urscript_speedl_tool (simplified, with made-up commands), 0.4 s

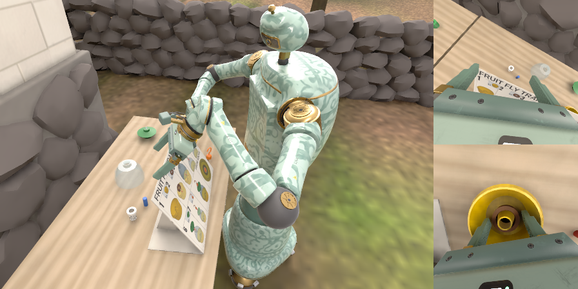R -120 802 1038, -20 98 -5, -18 1 98, 67. L -144 492 547, -67 74 -11, -18 -1 98, 110. Base. Camera 1631, 3 62 79, 100 -5 0

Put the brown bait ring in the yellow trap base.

right: speedl(in_tool([-0.004, 0.000, 0.016, 0.00, 0.00, 0.00]), a=5)
right: rq_move(100)
left: speedl(in_tool([0.000, 0.000, 0.000, 0.00, 0.00, 0.00]), a=5)
left: rq_move(0)
set_base([0.000, 0.000, 0.000])
